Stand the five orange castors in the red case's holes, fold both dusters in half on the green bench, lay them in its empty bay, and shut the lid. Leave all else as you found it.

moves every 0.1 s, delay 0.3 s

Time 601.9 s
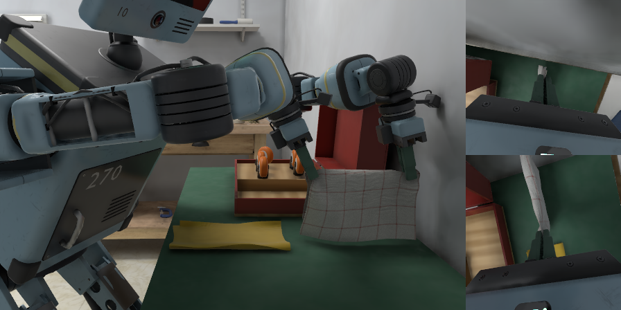C512 R542552446544590499501498400002e487510377 L592554448527596501500501400003e539514513

R474490495507496498500 L471490503507496488500
R474496495506496499500 L471495502507497488500
R479500496505497500500 L478499501506498491500e498491501
R486500497504498500500 L486500501504498494500e498490499
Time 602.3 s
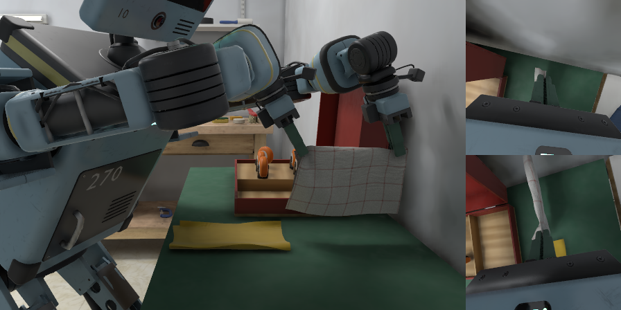C512 R535541447550587506504504400002e484505372 L585543450537593508503507400003e538507517

R493501498 L492500501502499497500
hold
hold
hold
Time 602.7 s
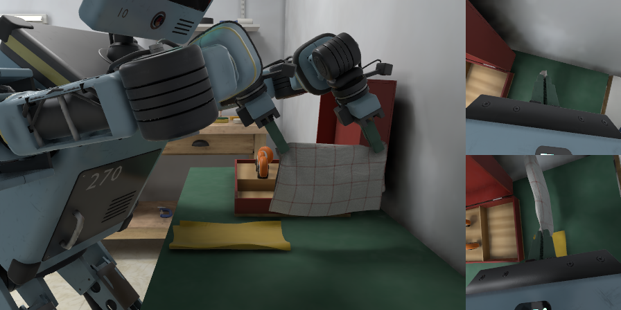C512 R525540445550585515509512401002e481507363 L575541451550585517509514401003e537503518

hold
B498502500
B495506499
B492510498
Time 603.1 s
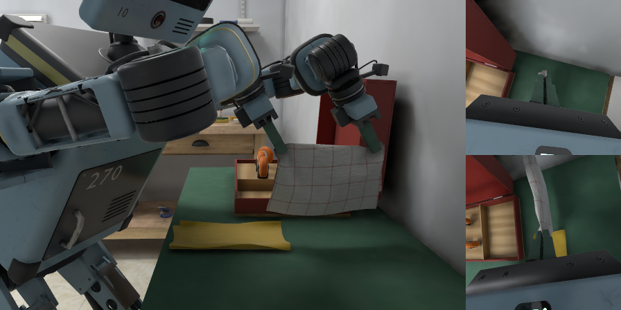C512 R525540445550585515509512401002e481507363 L575541451550585517509514401003e537503518

B489514497
B486518497
L500500500 B483522496
B481525495
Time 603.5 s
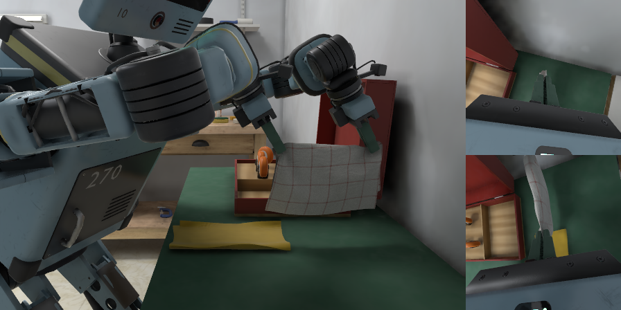C512 R524540448550585515509512401002e479507368 L574541454550585517508515401003e536503522

B479528495
B476531495
B474533494
B473535493
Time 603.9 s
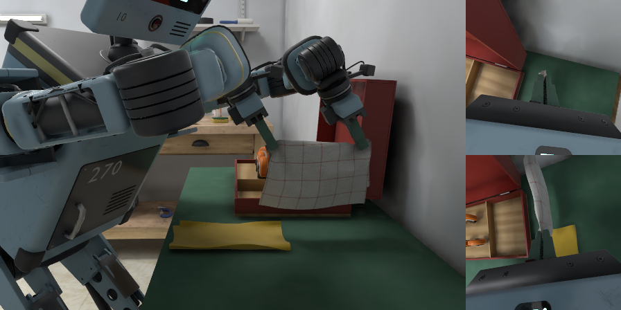C512 R521540459550585514508512401002e475507380 L570541464550585516507514401003e534503534

B472536493
B471537493
B471538493
B471538493
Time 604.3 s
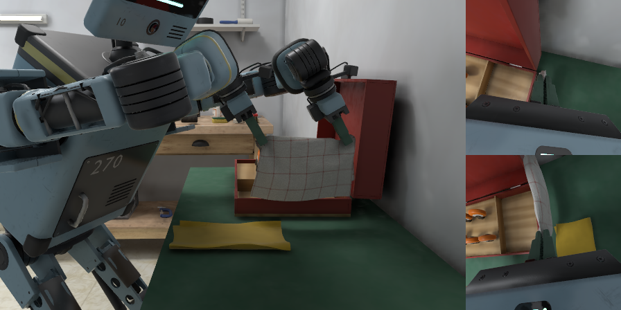C512 R516540473551585513506512401002e470507393 L566541477551585515505514401003e531503546

B471538494
B472537494
B473536493
B474534493
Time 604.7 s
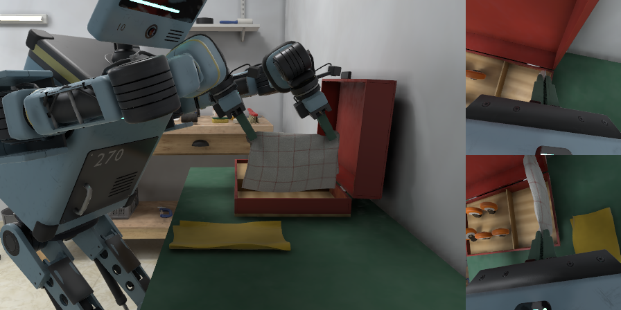C512 R511540491551585512504512401002e463507412 L561541494551585514503514401003e528503563

B475531494
B477528495
B480526496
B482524496
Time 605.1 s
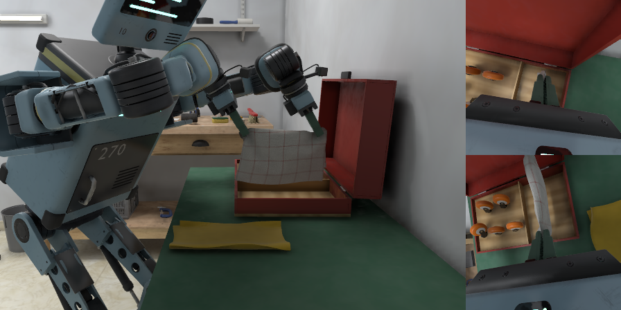C512 R507540510551585511502512401002e456507434 L557541513551585513501514401003e524503584

B485520496
B488516497
B491512498
B494508499
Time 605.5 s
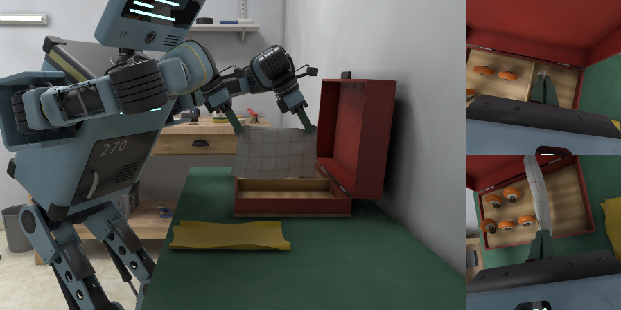C512 R504540523551585510500512401002e453507446 L554541524551585512500514401003e522504595

hold
hold
hold
hold
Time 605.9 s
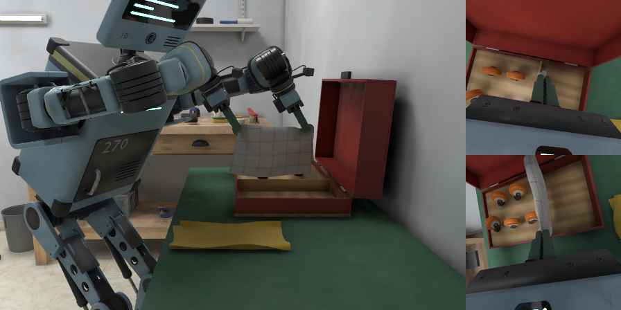C512 R503540528551585510500512401002e451507451 L553541529552585512499514401003e522503599

hold
hold
hold
hold
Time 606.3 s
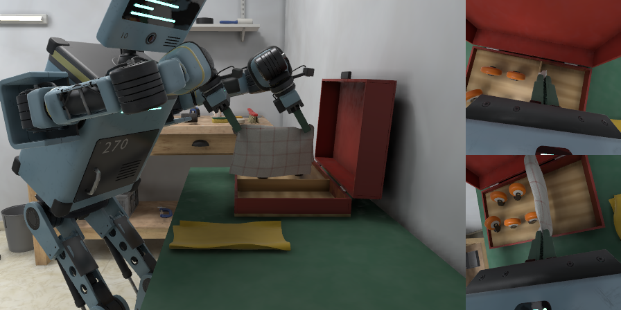C512 R503540527551585510500512401002e451507450 L553541529552585512499514401003e522503599

hold
hold
hold
hold
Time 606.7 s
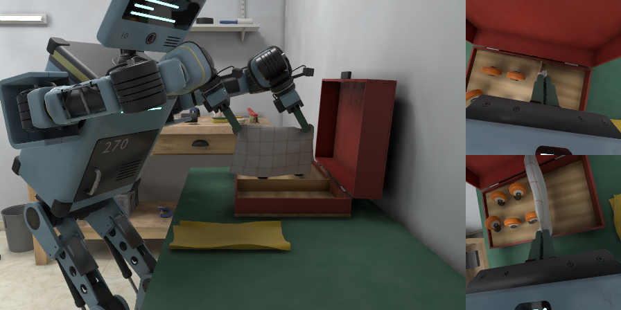C512 R503540528551585510500512401002e451507451 L553541529552585512499514401003e522503599

hold
hold
hold
hold
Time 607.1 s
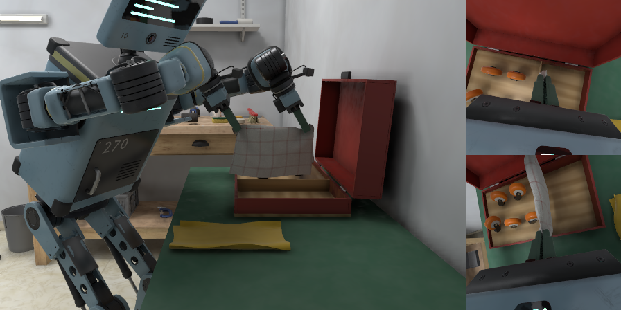C512 R503540528551585510500512401002e451507451 L553541529552585512499514401003e522503599

hold
hold
hold
hold
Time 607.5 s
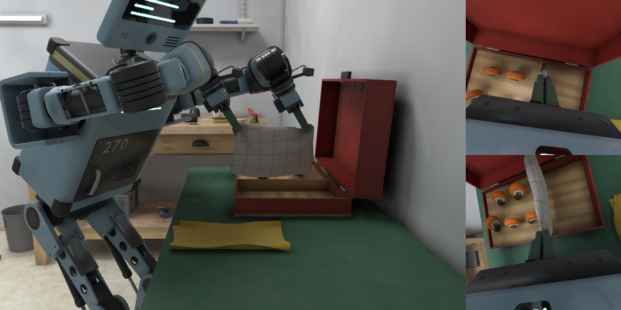C512 R503540528551585510500512401002e451507451 L553541529552585512499514401003e522503599

hold
hold
R505500500499500500500 L505500500499500500500
R511501499498500501500 L510500499499500501500
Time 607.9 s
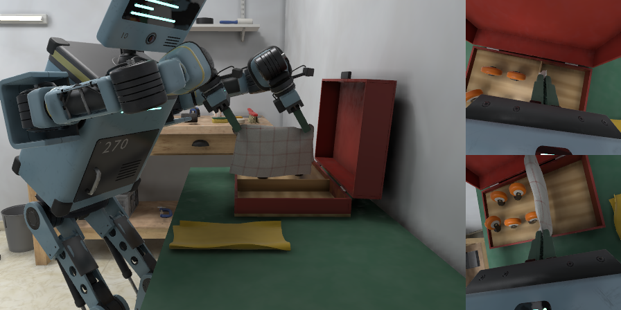C512 R503540528551585510500512401002e451507451 L553541529552585512499514401003e522503599

R515506499499500501500 L513505499
R516512499 L514511498
R514519497503500500500 L513519497502501500500
R511524495505501500500 L510525496505500500500
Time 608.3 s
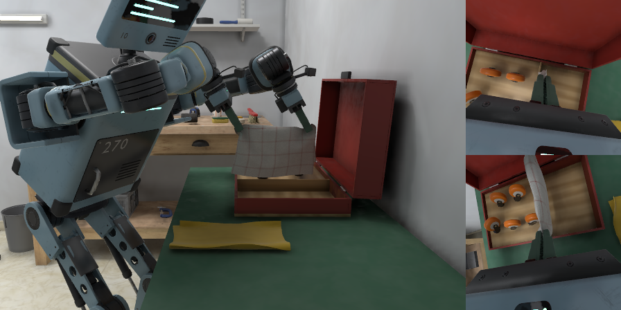C512 R506540527551586509500510401002e452508452 L556541529551585511499513401003e522504599

R507529491505500500500 L505529491505500500500
R502530487505500500500 L501530487504500500500
R499529482505500500500 L500529482505500500500e498511475
R499527479505500500500 L500526478505500500500e496509469
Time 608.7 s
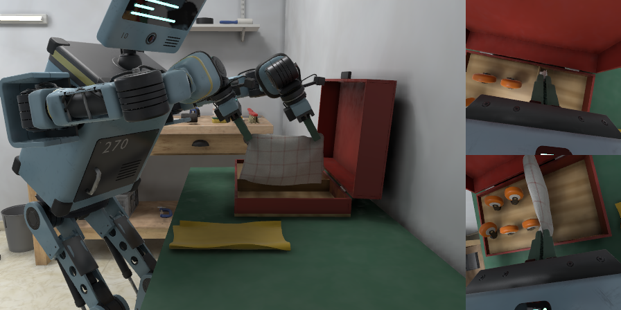C512 R511550526550586513499515401002e452515449 L561551527550585515499518402003e523509595

R499525476504500500500 L499525475504500500500e494509468
R500525475504500500500 L499524475504501500500
R500524475504500500500 L500524476504501500500
R500524475504500500500 L500525476504500500500
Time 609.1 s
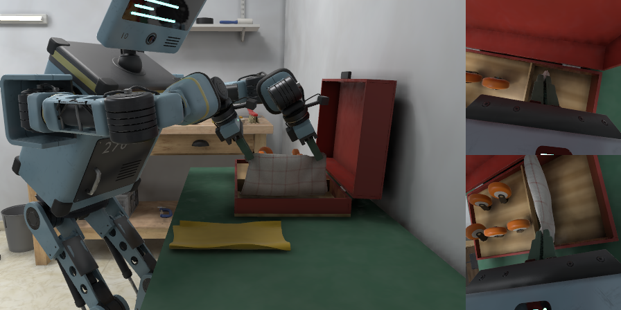C512 R511561519550585518499521402002e448523442 L561562520550584520499524403003e522513586

R500524476504500500500 L500524475503500499500
R499524477504500500500 L500522476503500499500
R499520479503500500500 L500519479503500500500
R500516482502500500500 L499517483503500500500
